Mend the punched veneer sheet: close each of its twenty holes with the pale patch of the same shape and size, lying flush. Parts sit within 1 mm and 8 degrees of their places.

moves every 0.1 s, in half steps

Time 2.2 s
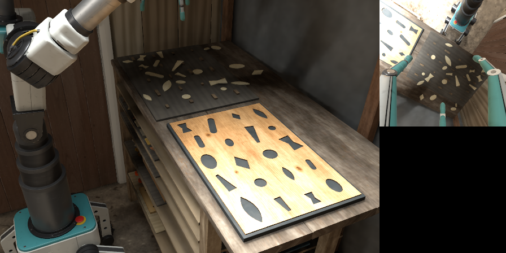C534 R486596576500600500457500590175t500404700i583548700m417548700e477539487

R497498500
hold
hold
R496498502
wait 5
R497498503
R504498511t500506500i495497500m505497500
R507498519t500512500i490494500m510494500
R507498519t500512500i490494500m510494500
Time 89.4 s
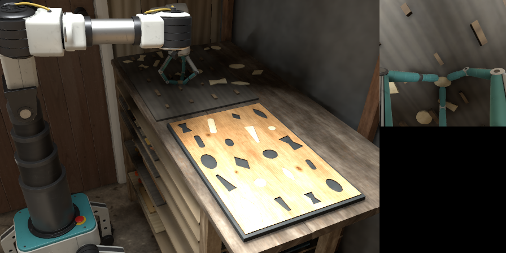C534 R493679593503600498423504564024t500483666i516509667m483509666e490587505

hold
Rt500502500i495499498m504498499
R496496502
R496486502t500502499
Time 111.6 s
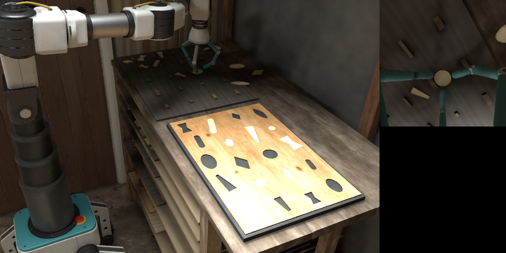C534 R510676618497600502575504433047t500470668i526515668m474515668e477591531

R497518500
R497510500
hold
hold
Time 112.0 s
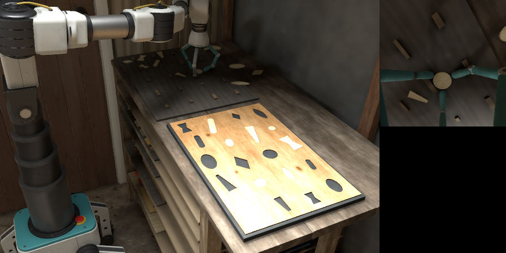C534 R510679618498600502575503434047t500470668i526515668m474515668e477592531

Rt500503500i497499500m502498500
R497500500t500505500i495498500m504497500
Rt500505500
Rt500505500i496497500m504498500
Rt500501500i499499500m501500500
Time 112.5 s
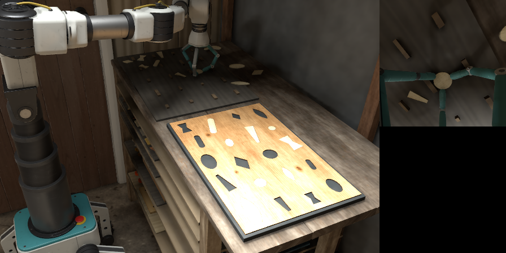C534 R510679618498600502575503434038t500476668i522513668m478513668e477592531

Rt500502498i496498498m504498498
Rt500503497i495497497m505497497
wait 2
R496492499t500503499m505498498
R497480497i494497498m506497498
R501460490i495497498e512476489
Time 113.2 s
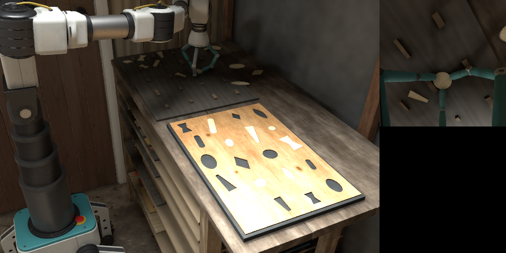C534 R510678617498600502575503433035t500477666i521512667m478512666e477592531

R508444475m505498498e523466470
R521444436500502500500t500503499i495498498e545464430
R536454394e560472391
R548468362500504503500e562480364
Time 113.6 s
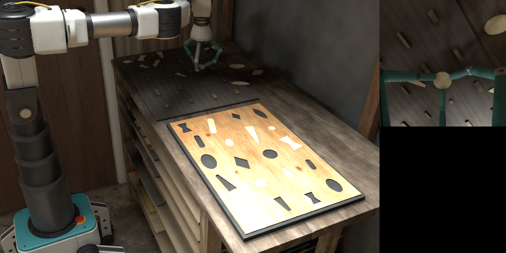C534 R513670609499600502574503433035t500477666i521512667m478512666e484586520

R552480352e554488359
R552488352e541492364
R550494353499502502500m504498499e530496367
R550498353e521498372
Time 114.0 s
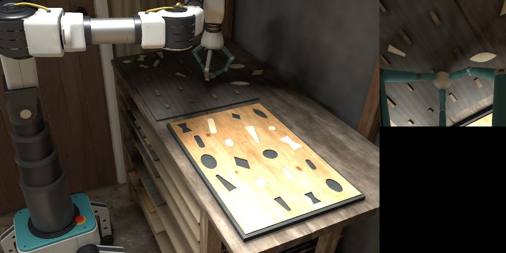C534 R522667583498600503573504432035t500477666i521512667m478512667e492584494

R552498352497504500500e512498376
R552498352e504498376
R552498352e499498385
R552498352499502502500e492498387
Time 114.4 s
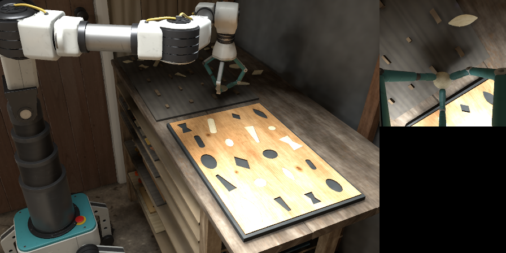C534 R532667557498600503572503431035t500477666i521512667m478512667e494583472

R552498352e487498393
R552496352500504500500e484498399
R550498353e479500402
R550496353e478500412
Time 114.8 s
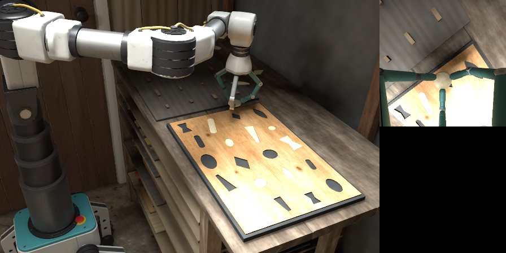C534 R541667532498600503571504430035t500477666i521512667m478512667e491582454

R552498352497502500500e476500421
R553496353497504500500i496498499m505498498e473500427
R553498353e474500435
R553498353e476502445
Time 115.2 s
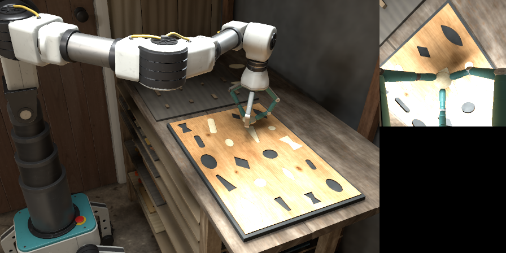C534 R550667506498600503570504428035t500477666i521512667m478512667e487582440

R549500355500502500500e478502452
R544502369
R536506391
R524514426
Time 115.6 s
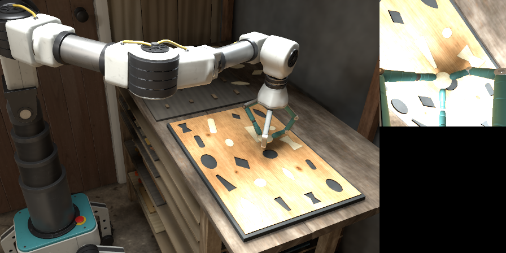C534 R559668483497600503569504428035t500477666i521512667m478512667e483582432

R514520456
R504518480
R501514493
hold
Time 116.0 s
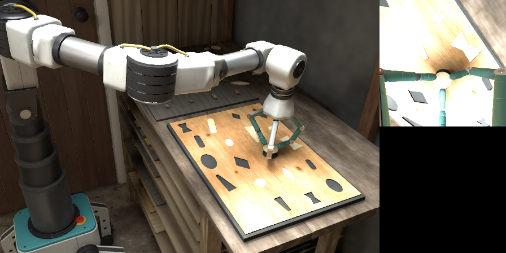C534 R561672477497600503569504428035t500477666i521512667m478512667e482584431

R496502502
hold
hold
hold
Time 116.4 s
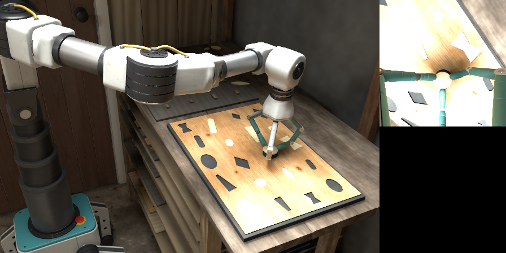C534 R561672477497600503569504428035t500477666i521512667m478512667e482584431

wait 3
R499504502
R500512500500502500500
R500516500
R499514502
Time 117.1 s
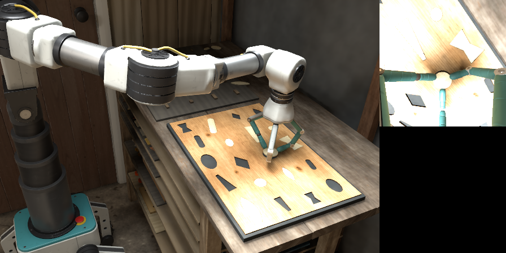C534 R561675477497600503568504427035t500477666i521512667m478512667e482585432

R497508503
R496504502
R497502500
hold
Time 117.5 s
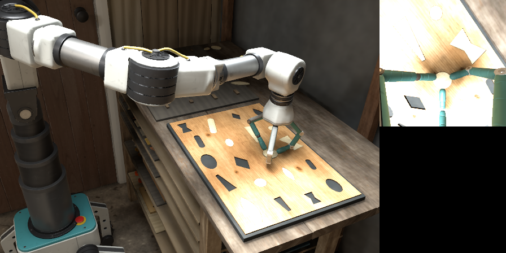C534 R561676477497600503568504427035t500477666i521512667m478512667e482586432

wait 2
Rt500501500i498499499m502498499
Rt500499500i500500501m501500500
R497496500i501501500m499501500
Rt500498500i502501500m498501500
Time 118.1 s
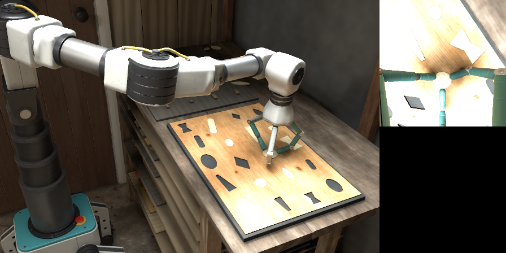C534 R561676477497600503568504427036t500476666i521512667m478512667e482586432

Rm498501500
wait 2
R496494502t500499500i501501500
hold
Rt500498501
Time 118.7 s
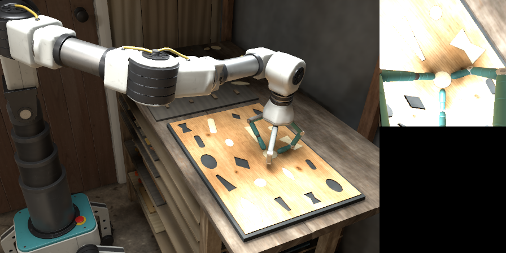C534 R561676477497600503568504427040t500474666i523514667m477513667e482586432

hold
hold
R499484502t500504501i496498501m504498501
R496474505500498500500
R489462519500490500500t500505500i496497500m504498500
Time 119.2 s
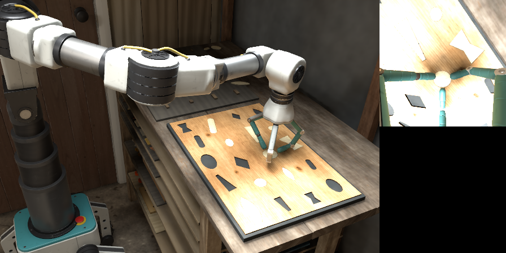C534 R561674477497600503569504427035t500476668i521512668m479512668e482585432

R475460542498478499500t500505500i496497500m504498500e503484503
R455462580500460497500t500505497i494496497m506497497e506484508
R437472612500444497500t500502500i498499500m502499500e510488516
R425480633498432499500e517494533
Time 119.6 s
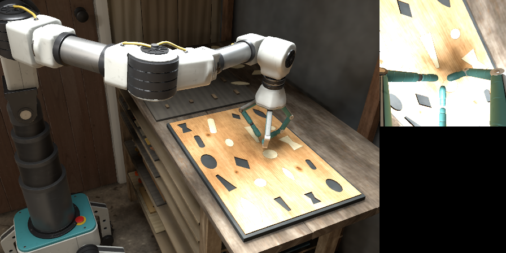C534 R556668488498600502582503442023t500482666i515509666m485509666e483582432

R422488639498428499500e520500541
R422492642500428500500e525502553
R422496642500428500500e526504559
R422496642500428500500e526502568
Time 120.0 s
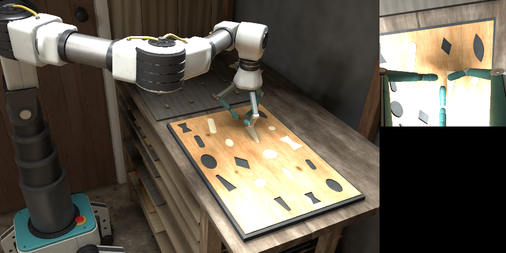C534 R543667512498600500598502482025t500481668i517509667m484509667e487582440

R422498642500428500500e527504576
R421498640500428500500e526504583
R421498640500428500500e523504589
R422498639500428500500e521504595
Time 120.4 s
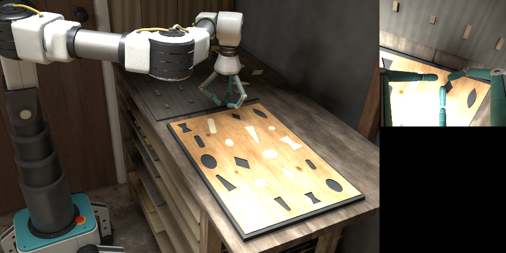C534 R530667536499600499597502525025t500481668i517509667m484509667e491582454

R424496640500428500500e517504602
R422498639500428500500e514504610
R422496642500428500500e509504618
R421498640499428502500e502504620
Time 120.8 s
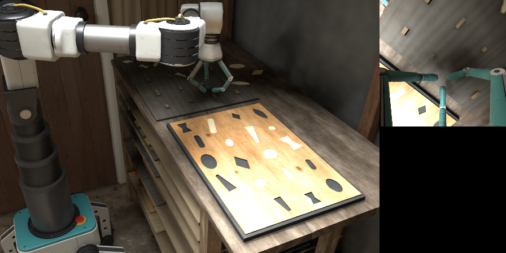C534 R517667560499600498578502563025t500481668i517509668m484509667e494582473

R421498640499428502500e493506624
R422498639499428502500e486506626
R424498640500428500500e478506629
R424500640502434501500e470508633
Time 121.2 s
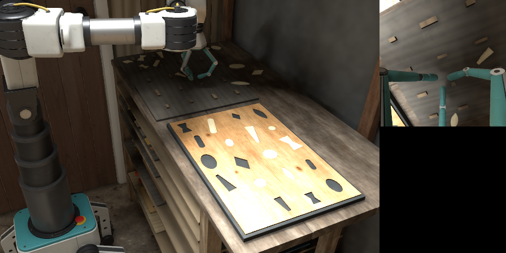C534 R504667584499600497544504590025t500481668i517509668m484509667e492583496

R425504639502440501500e461510630
R431508623500456500500
R441514602500472500500
R458520572501486498500
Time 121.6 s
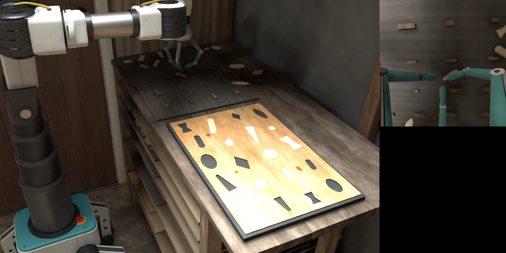C534 R493669606499600496516504599025t500481668i517509668m484509667e485585518

R472524545
R487524521
R495518506
hold
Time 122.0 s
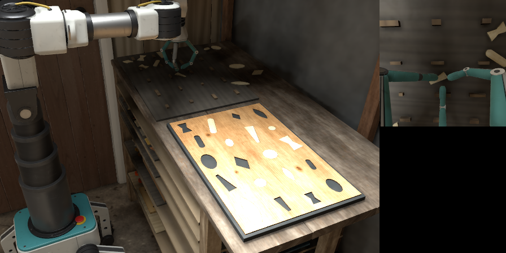C534 R490673612500600496513504599025t500481668i517509668m484509667e482588523

R497504500500500500500
hold
hold
hold
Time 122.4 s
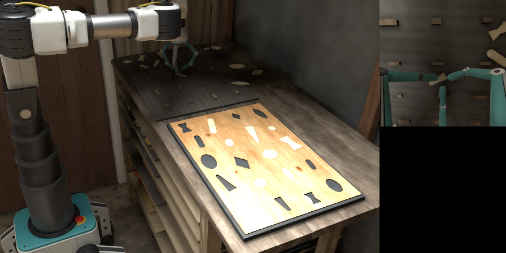C534 R489674612500600497513504599025t500481668i517509668m484509667e482588523

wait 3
R497506500
R498516499
R498524499
R498524499
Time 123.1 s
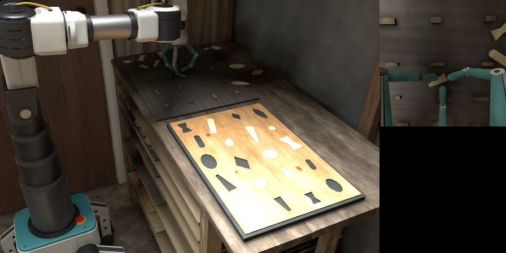C534 R490676611500600496513504599025t500481668i517509668m484509667e482589523

R498518499
R497512500
hold
hold
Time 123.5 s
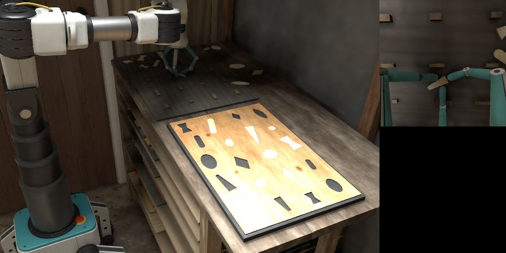C534 R490679611500600497513504599025t500481667i517509667m484509667e482591523

hold
Rt500505500i496498500m504498500
hold
Rt500505500i496498500m504498500
Rt500505500i496498500m504498500
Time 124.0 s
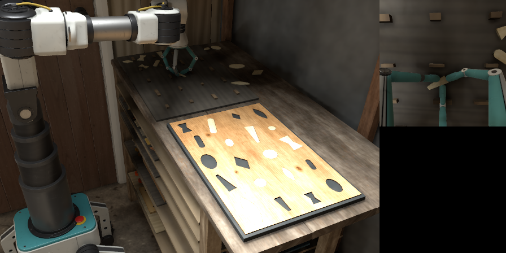C534 R490679611500600497513503599016t500487667i513507668m487508668e482591523

Rt500499500i499500500m500499500
Rt500501499i497498498m503498498
Rt500503498i495497497m505497497
hold
Ri496498498
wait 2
R497490500
R498480499
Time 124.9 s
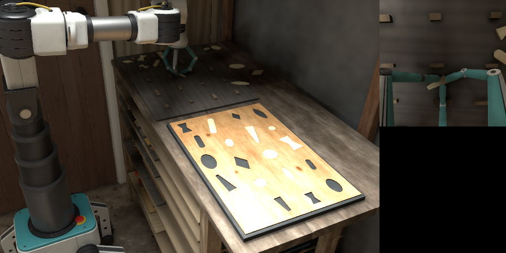C534 R490678611500600496513504599015t500487667i511507667m487508667e482591523

R502460491m505497497e508474491
R508444475500502500500t500502499i498499500m504497498
R524442436500504500500
R539454394500508500500
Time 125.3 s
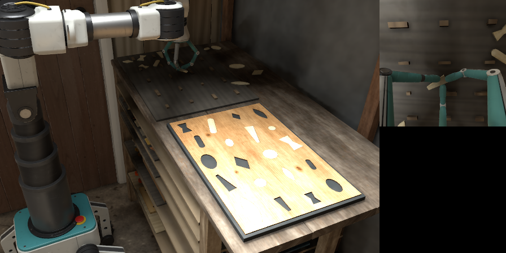C534 R492670605500600497515503599015t500487667i511507667m487508667e485586518

R551470362500510500500e551480364
R556480350500510500500m503497498e543482355
R554490349499510502500e532486356
R556494350499510502500e521492360
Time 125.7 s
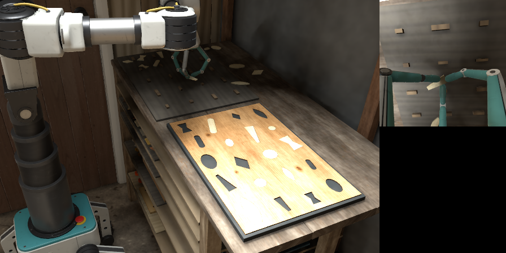C534 R502667580500600497520503598015t500487667i511507667m487508667e493583494

R554498351499512502500e511496362
R554498351497512500500e503496365
R554498351497510500500e495498369
R556498350497510500500e486498369
